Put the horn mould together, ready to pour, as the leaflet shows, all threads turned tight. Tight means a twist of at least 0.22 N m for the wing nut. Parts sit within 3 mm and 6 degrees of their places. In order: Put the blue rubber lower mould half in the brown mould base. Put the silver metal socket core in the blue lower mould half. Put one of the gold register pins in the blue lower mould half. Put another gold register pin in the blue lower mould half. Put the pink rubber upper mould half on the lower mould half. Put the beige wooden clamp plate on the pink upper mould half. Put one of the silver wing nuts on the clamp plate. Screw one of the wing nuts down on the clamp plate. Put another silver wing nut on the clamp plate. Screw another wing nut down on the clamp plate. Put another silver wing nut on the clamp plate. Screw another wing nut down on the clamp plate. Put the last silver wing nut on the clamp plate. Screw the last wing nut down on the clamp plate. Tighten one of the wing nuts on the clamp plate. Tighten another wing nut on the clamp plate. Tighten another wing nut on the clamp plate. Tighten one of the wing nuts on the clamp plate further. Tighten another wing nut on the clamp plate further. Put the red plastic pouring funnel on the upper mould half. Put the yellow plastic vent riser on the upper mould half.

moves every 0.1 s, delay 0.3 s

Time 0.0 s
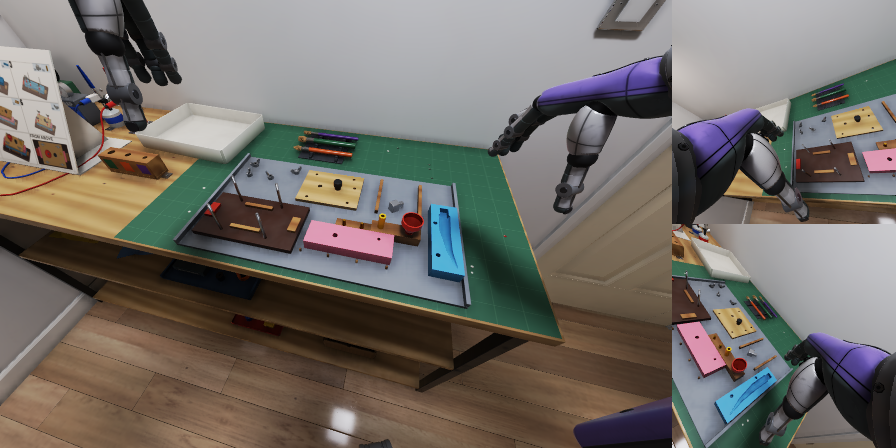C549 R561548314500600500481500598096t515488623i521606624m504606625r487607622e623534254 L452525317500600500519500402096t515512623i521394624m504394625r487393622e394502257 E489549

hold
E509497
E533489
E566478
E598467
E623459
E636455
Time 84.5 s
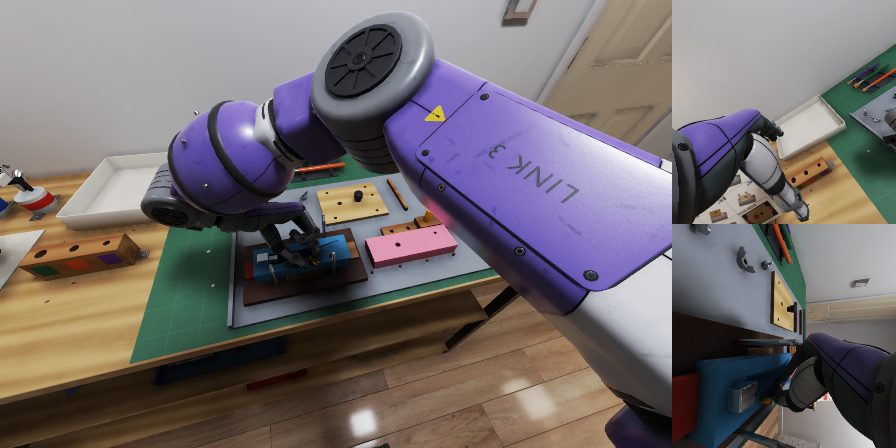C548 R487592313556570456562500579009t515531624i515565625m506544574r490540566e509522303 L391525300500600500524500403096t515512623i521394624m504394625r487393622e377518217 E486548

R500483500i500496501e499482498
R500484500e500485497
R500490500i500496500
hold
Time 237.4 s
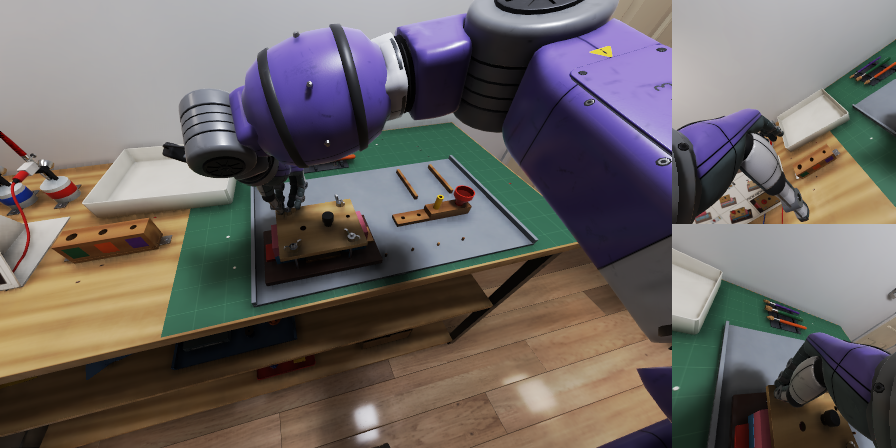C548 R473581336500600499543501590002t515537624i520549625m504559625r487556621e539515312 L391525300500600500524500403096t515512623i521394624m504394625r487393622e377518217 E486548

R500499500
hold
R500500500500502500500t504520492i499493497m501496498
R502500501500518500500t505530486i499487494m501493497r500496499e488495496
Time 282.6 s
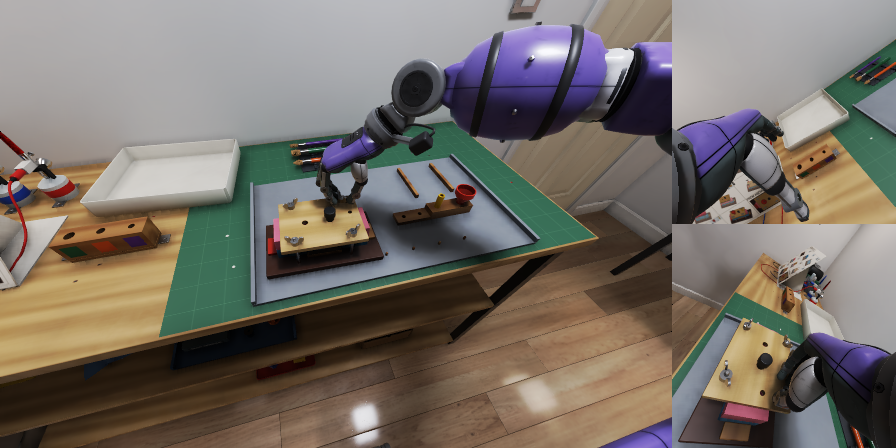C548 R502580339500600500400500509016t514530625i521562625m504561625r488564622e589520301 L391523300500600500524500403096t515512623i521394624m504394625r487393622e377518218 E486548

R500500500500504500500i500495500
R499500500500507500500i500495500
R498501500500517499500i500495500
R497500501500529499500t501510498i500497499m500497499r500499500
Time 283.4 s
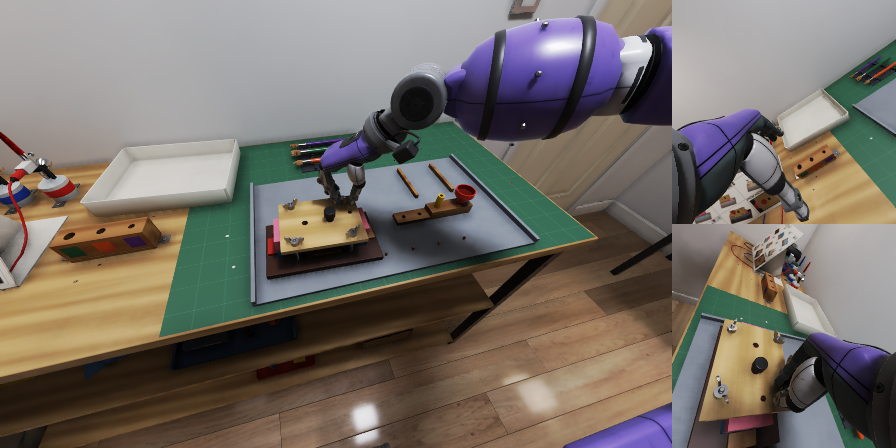C548 R502580339501600500405501531014t514528625i521552626m504562626r488566622e589515300 L391523300500600500524500403096t515512623i521394624m504394625r487393622e377518218 E486548

Rt504515493i496489495m500495498
Rt504507497i497492496m500496498
Rt504502500i499494498m500498499
R501501500499508500500t505497502i501497499m500499500r500500501e502505500
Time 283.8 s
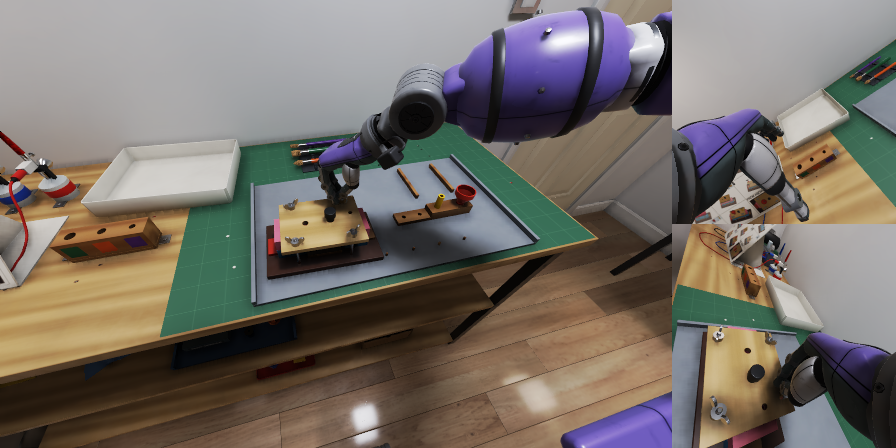C548 R501580339500600500412499548000t513550618i522548623m504556624r487561620e589512300 L391524300500600500524500403096t515512623i521394624m504394625r487393622e377518218 E486548

R500502501499521500500t504492503i501500500m500501500r500501501e502513502
R500502501499519499500t504495503i500498500m500499500
R501501501500509499500t504493503i500499501r501500500
Rt503494502i500500501
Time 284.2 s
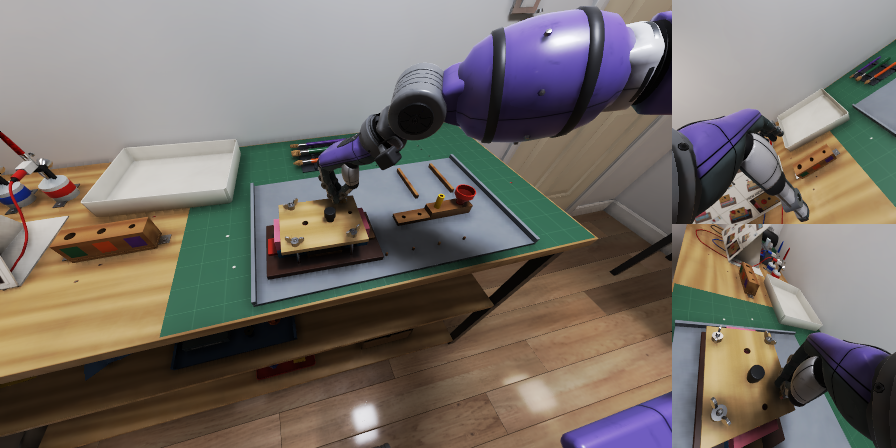C548 R501580339500600500415500552000t512548620i521550624m504557624r487562621e589512300 L391524300500600500524500403096t515512623i521394624m504394625r487393622e377518218 E486548

R502502501
Rt503504499i500496498m500497500r500499500
R500500500500500500500t503507498i499495497
Rt502508497i499494497m500496499
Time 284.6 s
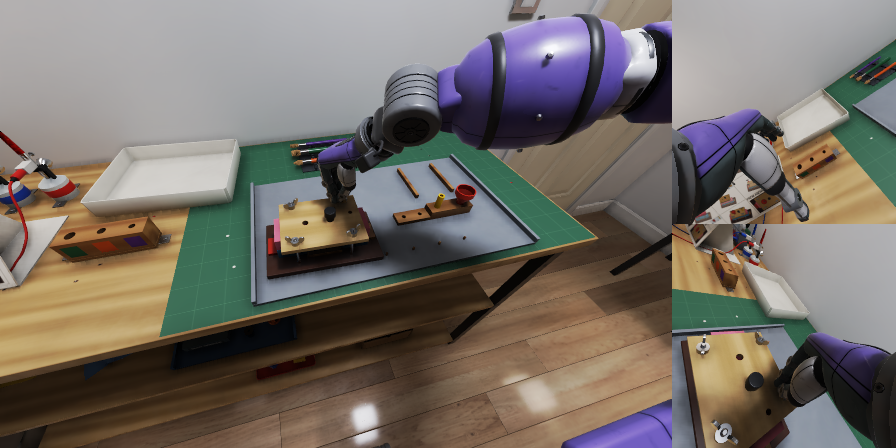C548 R500580339500600500425500566000t513542622i521550625m504557625r488562621e588514301 L391523300500600500524500403096t515512623i521394624m504394625r487393622e377518218 E486548

Rt502508498r500499500
hold
Rt503508498r500498499
hold
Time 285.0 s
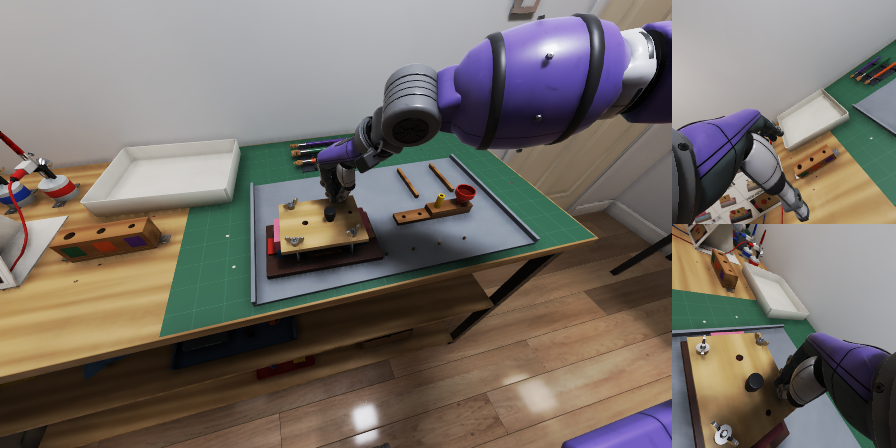C548 R500579339500600501425500566000t514542622i521550625m504556625r488561621e588514301 L391523300500600500524500403096t515512623i521394624m504394625r487393622e377518218 E486548

Rt502501499i500499499m500500499r500501500
Rt501491501i500509501m500505500r500504501
Rt501485502i501514501m500508501r500505501
Rt501486502m500508501r500504500
Ri500508500m500507501r500503500
Rr500501500
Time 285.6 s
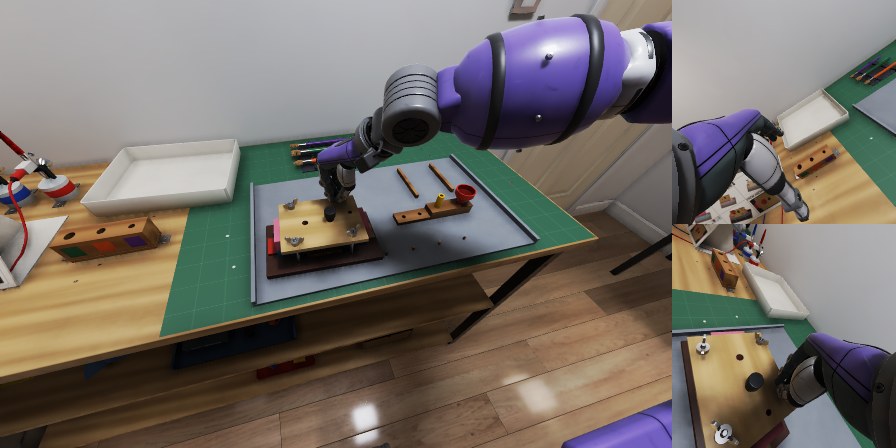C548 R500580339500600501425500566002t514540623i521555625m504558624r488562621e588514301 L391523300500600500524500403096t515512623i521394624m504394625r487393622e377518218 E486548

Rt500500501i499500500m500501500
Rm500499500
Rt500501500
hold
hold
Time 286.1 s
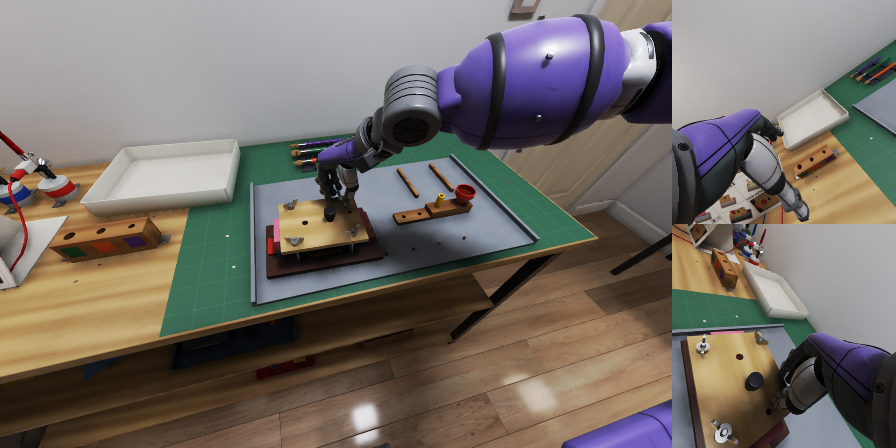C548 R500580339500600500425500566022t515528625i521565626m504566626r488566622e588514301 L391523300500600500524500403096t515512623i521394624m504394625r487393622e377518218 E486548

R500499500
R500495500
R500490500
R500487500
R500486500500498500500
R502488500500492500500
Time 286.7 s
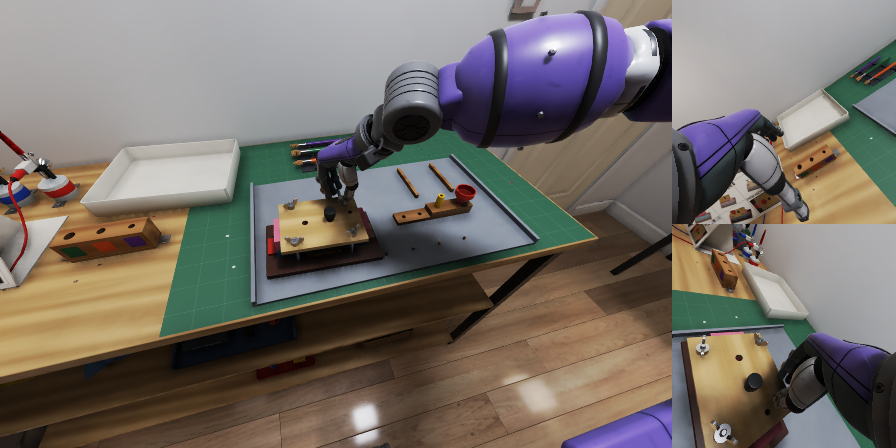C548 R500578339500600500425500566021t515529624i521565626m504565626r488566622e588514301 L391523300500600500524500403096t515512623i521394624m504394625r487393622e377518218 E486548

R503491500500485500500
R503495501500475500500
R504499501499466500500
R505502500499461500500e497524507
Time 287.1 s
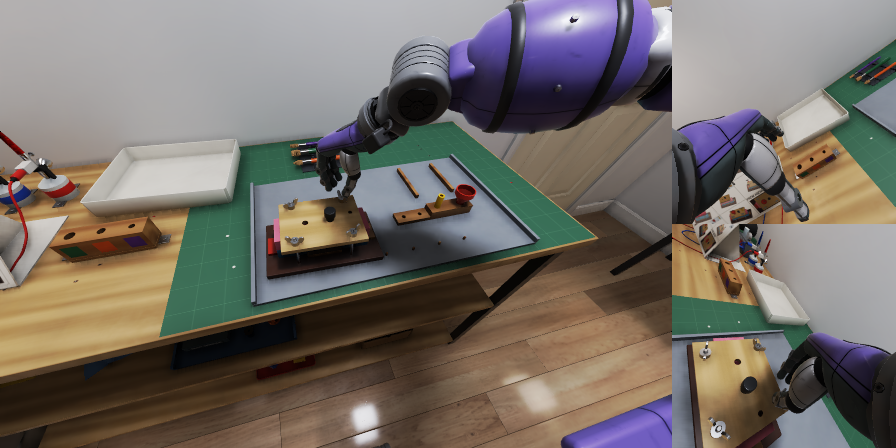C548 R501573339500600501420500559021t515529624i521565626m504565626r488566622e590512299 L391523300500600500524500403096t515512623i521394624m504394625r487393622e377518218 E486548

R505502500500459500500e490522510
R505502500500458500500
R505502500500459500500
R504504499500465500500
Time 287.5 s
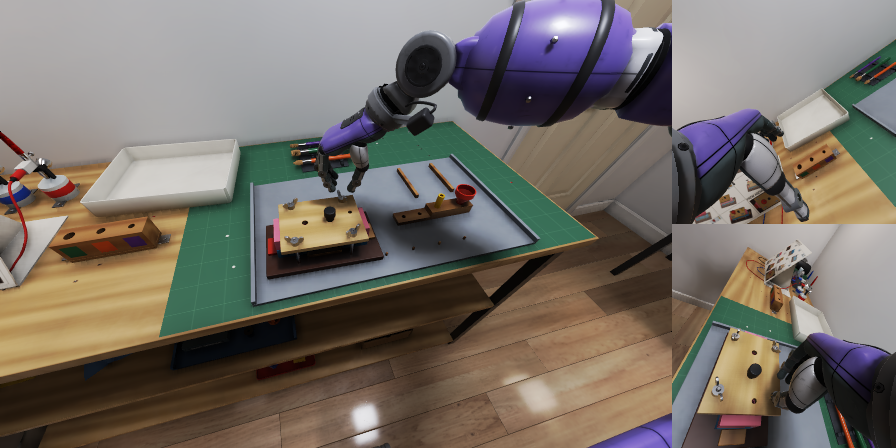C548 R503572339500600499401500512021t515529624i521565626m504565626r488566622e590518300 L391523300500600500524500403096t515512623i521394624m504394625r487393622e377518218 E486548

R503505500500475500500
R502504500500486500500
hold
hold
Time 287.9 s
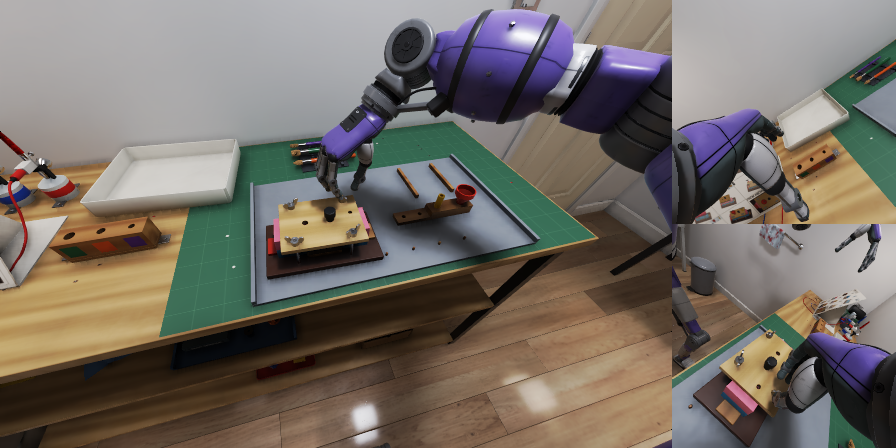C548 R504573339500600499407500462021t515529624i521564626m504565626r488566622e582525306 L391523300500600500524500403096t515512623i521394624m504394625r487393622e377518218 E486548

R499505500500496500500
R499511500500493500500e493501503
R500514501
R500512501
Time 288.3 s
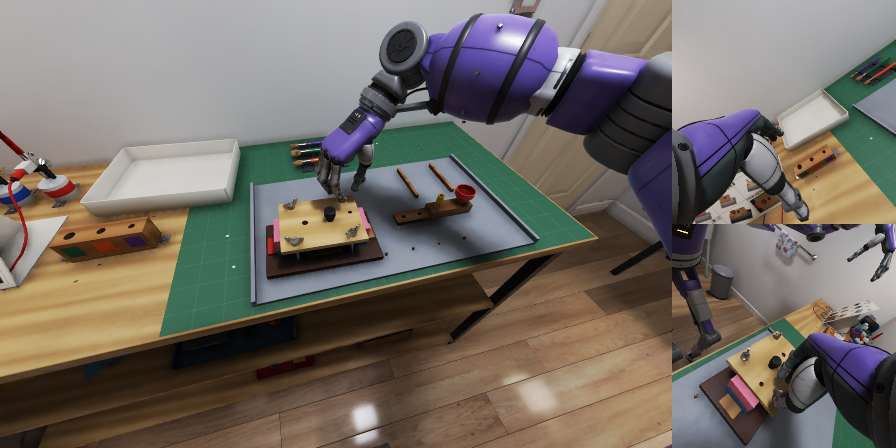C548 R505574339500600499413499450021t515529624i521564626m504565626r488566622e580526307 L391523300500600500524500403096t515512623i521394624m504394625r487393622e377518218 E486548

R500508500
R500502500
hold
hold
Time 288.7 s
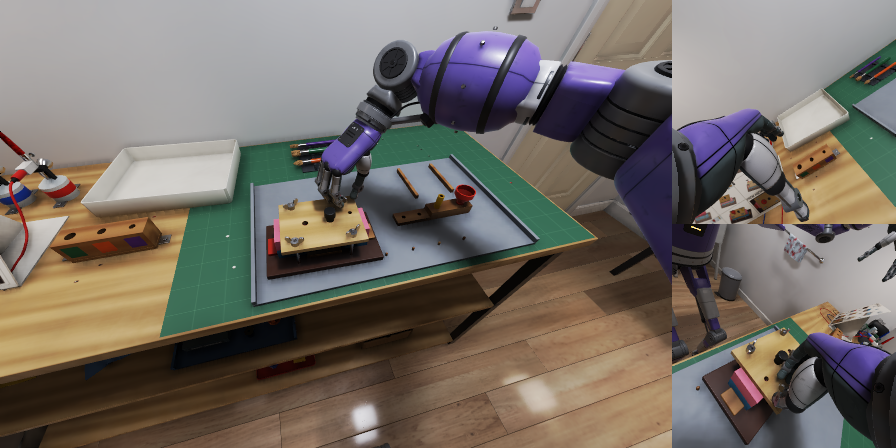C548 R505580339500600499416499446021t515529624i521564626m504565626r488566622e578528308 L391524300500600500524500403096t515512623i521394624m504394625r487393622e377518218 E486548

hold
Rt500502500i500495500m500496500r500497500
R500500500500501500500t500505500i500493500m500494500r500495500
Ri500493499r500495500
R500500500500502500500t500504500i500493499m500494499r500495500
R500500500500503500500t500504500i500494499m500499499r500495500
R500500500500503500500t500504500i500495500r500495500
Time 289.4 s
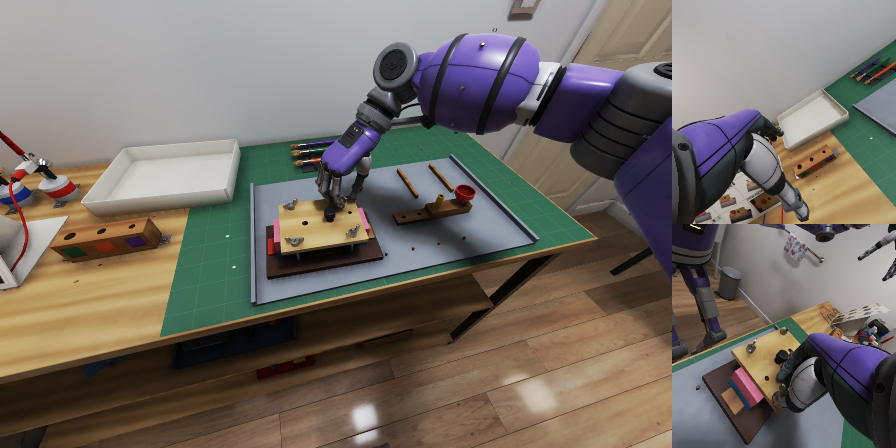C548 R505580339500600499416499446015t515531624i521561626m504562626r488563622e578528308 L391524300500600500524500403096t515512623i521394624m504394625r487393622e377518218 E486548

R500500500501504500500t500504500i500496500r500495500
R500500500500507500500t500505500i500501500r500495500
R499501500500517499500t500505500r500499500
R498501500500527499500t501506498i500495499m500499500r500497499
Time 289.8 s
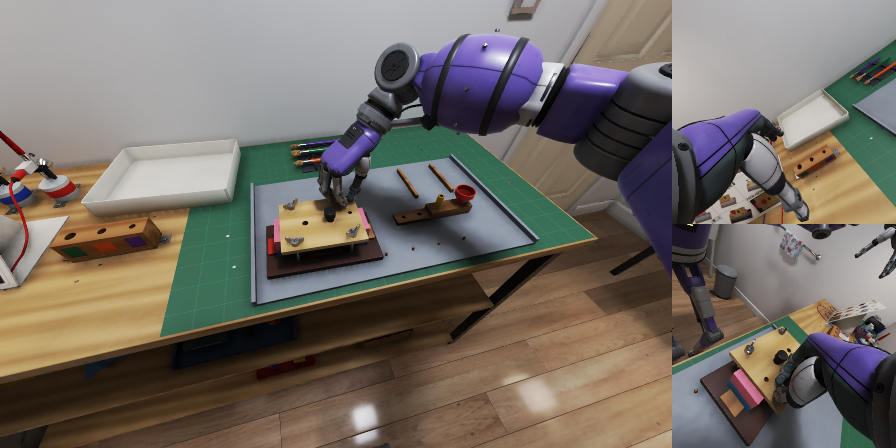C548 R504580339500600499414499449006t515536624i521554625m504560625r488557622e579528307 L391524300500600500524500403096t515512623i521394624m504394625r487393622e377518218 E486548

R497501499500533500500t502519492i499488496m500495498r501494497e522491488
R497501500500532501500t505531485i498481492m500492497r501490496
R498501501500520501500t507536482i498484492r501488495
R499501501t509536482i499491495r501486494
